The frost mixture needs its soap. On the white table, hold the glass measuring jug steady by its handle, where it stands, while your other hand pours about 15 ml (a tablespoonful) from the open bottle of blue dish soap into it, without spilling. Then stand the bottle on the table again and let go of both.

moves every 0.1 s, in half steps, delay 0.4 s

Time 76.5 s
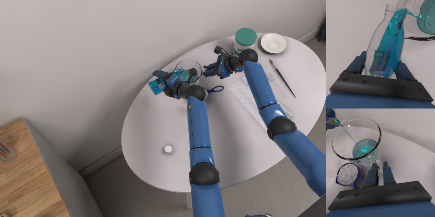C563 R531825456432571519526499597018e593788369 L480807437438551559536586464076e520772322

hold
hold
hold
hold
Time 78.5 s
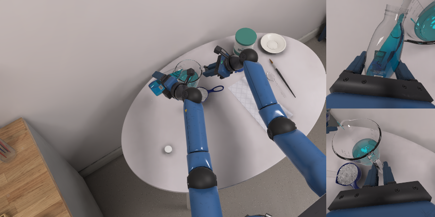C563 R531825456432571519526499597018e593788369 L481809437445554564549583472076e519777320

L501510478521498470500
L502510478520498471500
L503510476522498472500
L503510476523498470500
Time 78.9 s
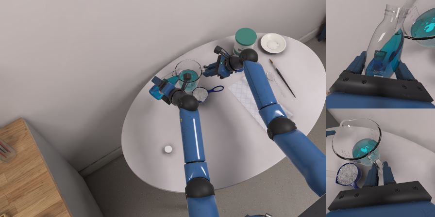C563 R531825456432571519526499597018e593788369 L482811433454554570563576483076e517787314

L502510478521498470500
L501508478520496471500
L501508478520496471500
L503508476520498471500
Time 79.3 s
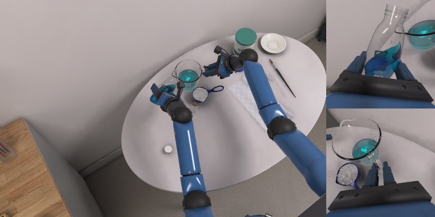C563 R531825456432571519526499597018e593788369 L482814428465551579579561495076e515798305

L503508476522498472500
L501508478523498470500
L501508478521498470500
L501508476520498471500
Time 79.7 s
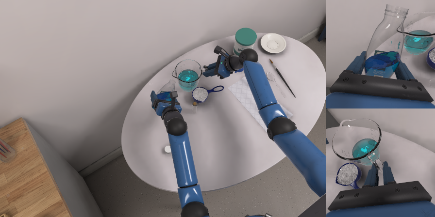C563 R531825456432571519526499597018e593788369 L483816424473546585590544504076e513806297

L502510478520498473500
L500516482517498477500
L499522485514498482500
L500528490508500489500
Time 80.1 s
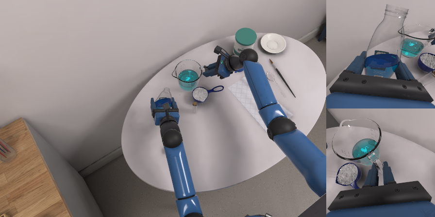C563 R531825456432571519526499597018e593788369 L483818418482536592598519512076e512812289

L501530496
L502524498500500498500
L502516498
L500508498
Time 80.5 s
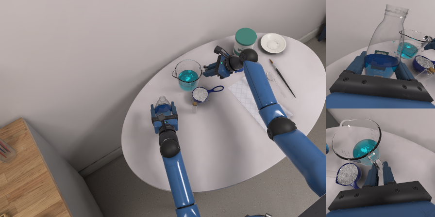C563 R531825456432571519526499597018e593788369 L483822414486527595599501515076e512816282

L500502500
hold
hold
hold
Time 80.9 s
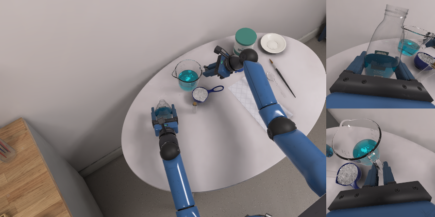C563 R531825456432571519526499597018e593788369 L483827414486526595599500514076e513817281

hold
hold
hold
hold
